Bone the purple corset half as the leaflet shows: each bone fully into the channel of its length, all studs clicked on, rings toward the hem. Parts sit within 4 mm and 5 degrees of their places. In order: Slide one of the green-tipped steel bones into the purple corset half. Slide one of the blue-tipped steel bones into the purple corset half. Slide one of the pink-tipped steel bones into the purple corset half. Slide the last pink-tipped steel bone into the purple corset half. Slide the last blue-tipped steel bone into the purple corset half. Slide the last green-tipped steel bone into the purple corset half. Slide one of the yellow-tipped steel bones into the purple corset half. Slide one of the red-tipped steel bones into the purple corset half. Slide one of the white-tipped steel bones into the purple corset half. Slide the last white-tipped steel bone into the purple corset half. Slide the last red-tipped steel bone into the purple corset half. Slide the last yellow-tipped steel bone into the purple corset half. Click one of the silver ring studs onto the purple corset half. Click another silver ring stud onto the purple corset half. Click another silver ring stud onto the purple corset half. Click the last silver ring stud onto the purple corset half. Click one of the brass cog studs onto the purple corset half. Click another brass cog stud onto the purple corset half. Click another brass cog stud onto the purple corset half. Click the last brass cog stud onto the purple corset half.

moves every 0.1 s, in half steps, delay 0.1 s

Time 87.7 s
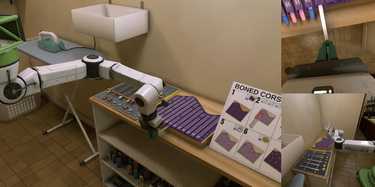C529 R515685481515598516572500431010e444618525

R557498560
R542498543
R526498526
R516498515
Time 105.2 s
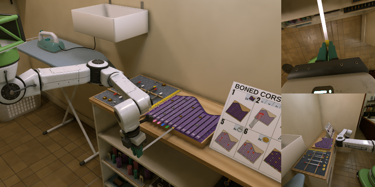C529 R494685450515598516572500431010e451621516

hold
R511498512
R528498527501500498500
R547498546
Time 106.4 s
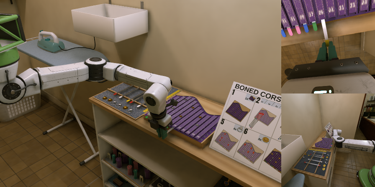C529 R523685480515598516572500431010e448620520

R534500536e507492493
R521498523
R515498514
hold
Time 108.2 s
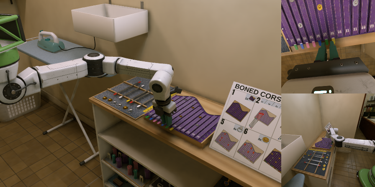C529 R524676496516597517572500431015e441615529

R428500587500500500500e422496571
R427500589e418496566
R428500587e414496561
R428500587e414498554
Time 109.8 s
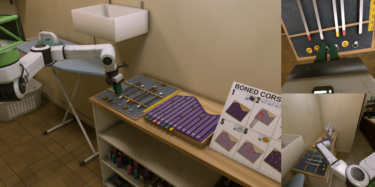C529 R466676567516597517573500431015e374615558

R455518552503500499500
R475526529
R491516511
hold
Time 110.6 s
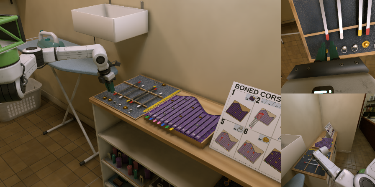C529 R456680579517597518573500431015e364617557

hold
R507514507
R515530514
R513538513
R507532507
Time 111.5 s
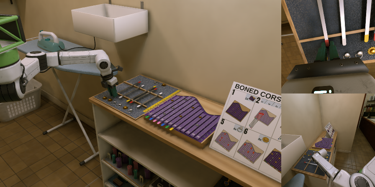C529 R458689582516597517572500431015e368622557

hold
R500498500500500500485
hold
hold
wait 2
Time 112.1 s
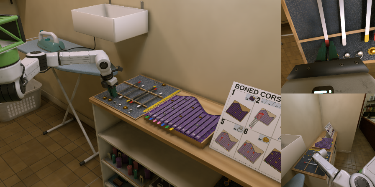C529 R458689582516597517572500431011e368623557

hold
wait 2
R500478500
R500458500
R500448500
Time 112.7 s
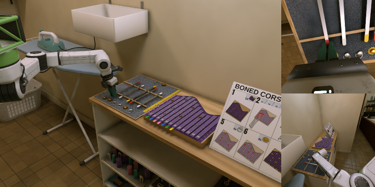C529 R458688582516597517572500431010e368622557

R498454499e496468502
R500470500
hold
hold
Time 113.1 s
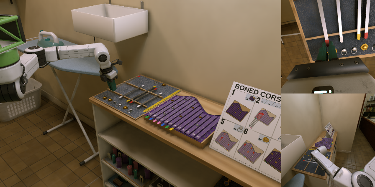C529 R458678582516597517572500431010e367616557

hold
hold
R506500480
R512498455
R522498428
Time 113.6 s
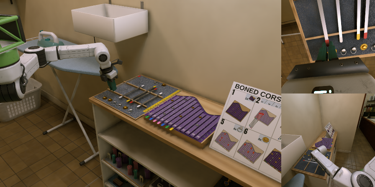C529 R459678580517597517572500431010e367616557

R528496411
R531498399
R530498396e538494500
R531498394e548492499
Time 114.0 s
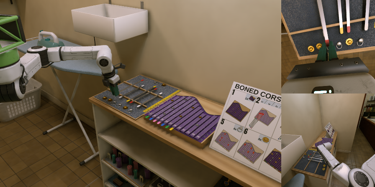C529 R464678563517597518573500431010e372616558

R533496395e556494498
R531500394e559498497
R531496394
R531498394499500502500
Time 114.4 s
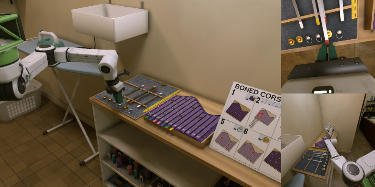C529 R471678541517597518573500431010e383615557

R533496395
R533498395
R530498396e580500478
R531496394498502499500e586498469
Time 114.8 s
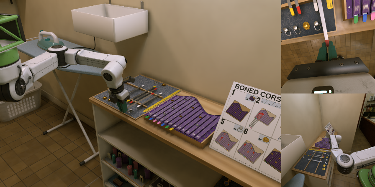C529 R477677519516597517573500431010e399615554

R531496394e586500465
R531498394e588504459
R533498395499500502500e590504451
R532498397e590500443
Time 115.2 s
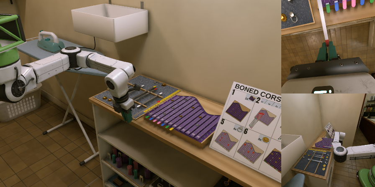C529 R485677494516597516572500431010e422615544

R531496394
R530496396
R531496394498500499500
R531498394
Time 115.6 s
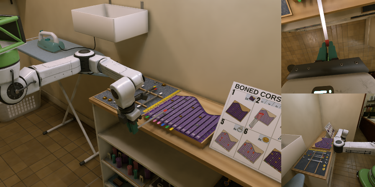C529 R491676472515598516572500431010e440616530

R530498396
R529504405
R525512416e549506427
R515528446e529512450
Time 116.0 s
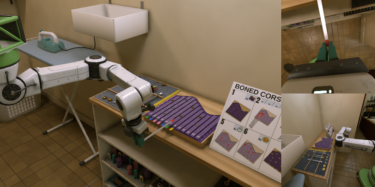C529 R497676453515598516572500431010e450617518

R508540477e510516480
R503538495
R499526497
R500512500
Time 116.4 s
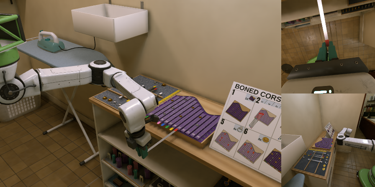C529 R499683446515598516572500431010e454620511

hold
R500500500499500502500
hold
hold
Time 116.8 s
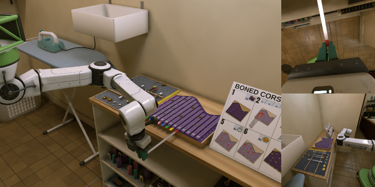C529 R499685446515598516572500431010e454621511

R499498502
R501498503
R505500508
R510500511
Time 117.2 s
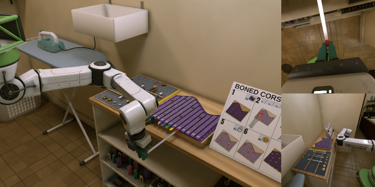C529 R499685446515598515572500431010e454621511

R514500516
R516498515
R510498511
R504500505
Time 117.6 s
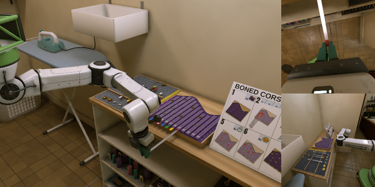C529 R502685449515598515572500431010e453621512

hold
hold
hold
R515498514
R532498532501500498500
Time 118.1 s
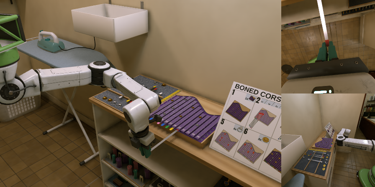C529 R503685450515598515572500431010e453621513

R551498554
R564498567
R574498578e493494512
R576500579e501488503
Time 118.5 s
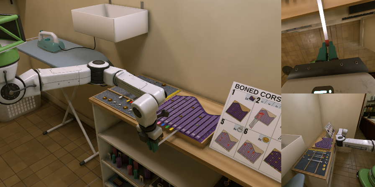C529 R512685460515598516572500431010e452621515

R576500579
R572500577
R559498564
R543500544
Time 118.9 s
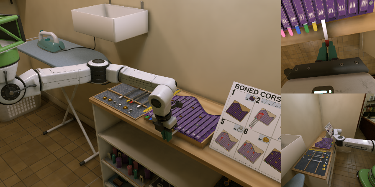C529 R530685478515598516572500431010e452620514

R528498527
R517498518
hold
R502500501502500501510
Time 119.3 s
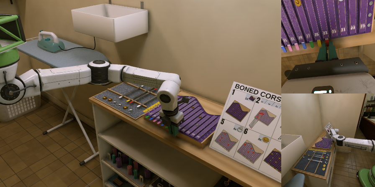C529 R535685483515598516572500431010e453620513

R500500500502500501505
hold
hold
hold
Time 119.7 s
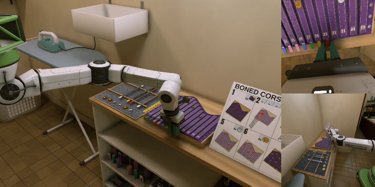C529 R535685484515598516572500431020e453620512

hold
hold
hold
R500480500
R498460503
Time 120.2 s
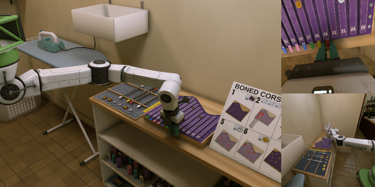C529 R535685484515598516572501431015e453620512

R481454523
R463462547e466474554
R449476569
R441490579500500500500
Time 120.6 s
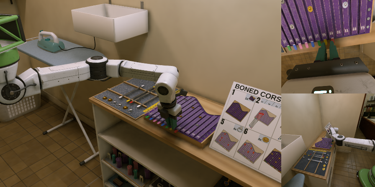C529 R531677489515597516572500431015e450616518

R436500583
R436500583500500500500
R438500584e426498564
R438500584500500500500e425494559
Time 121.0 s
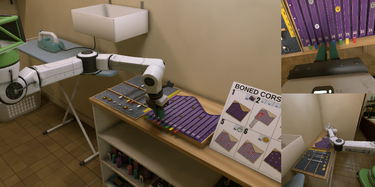C529 R517676508516597517572500431015e432616537

R438500584
R436500583
R436498583
R438500584
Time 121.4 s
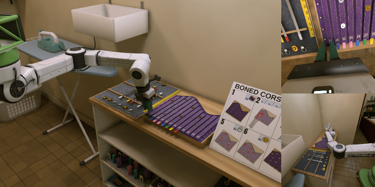C529 R505676523516597517572500431015e419615546

R440502580e425494533
R446506570e435496525
R463516547503500499500
R481524526
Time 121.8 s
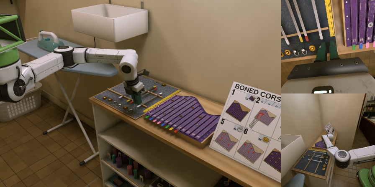C529 R493676540516597516572500431015e404615553

R493520507500500500500
hold
R500500500
hold
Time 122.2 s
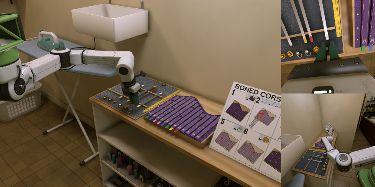C529 R490680543517597517572500431015e400618553

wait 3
R509514508
R515528517
R512536515
R505534508
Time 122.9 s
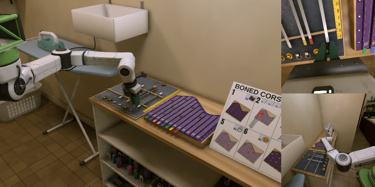C529 R492684545516597517572500431015e402621553

R503524502
R502514501
R500506500
hold
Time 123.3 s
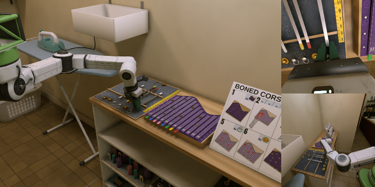C529 R493688546517597517572500431015e402623552

hold
R498498499500500500485
hold
R500500500
hold
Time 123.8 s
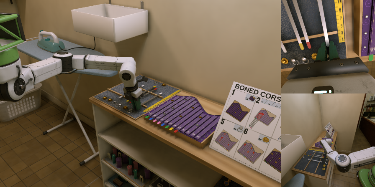C529 R493689546517597517572500431011e402623552

hold
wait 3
R500478500
R500458500
R500448500
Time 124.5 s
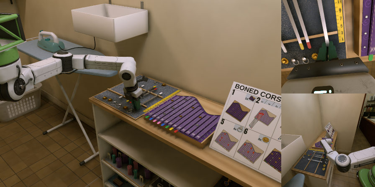C529 R493687546517597517572500431010e402622552

R500454500e497468505
R500470500e498476503
R500488500
hold
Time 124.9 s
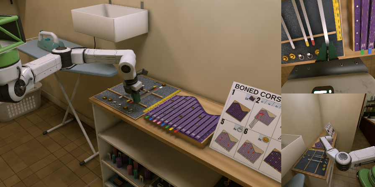C529 R493678546517597517572500431010e402616553

hold
R500500500501500498500
hold
hold
